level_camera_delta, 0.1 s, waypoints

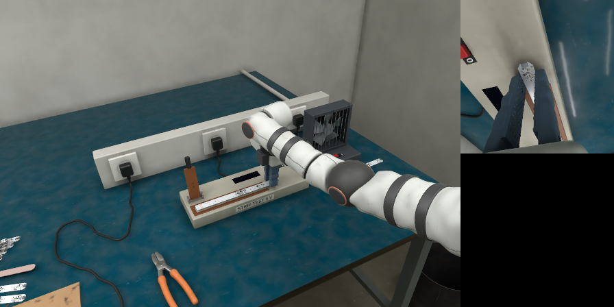R 78 582 737, -3 100 6, 40 7 -91, 17. Camera 637, -4 55 84, 100 7 0

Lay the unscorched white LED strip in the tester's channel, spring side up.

R500505500500498500493
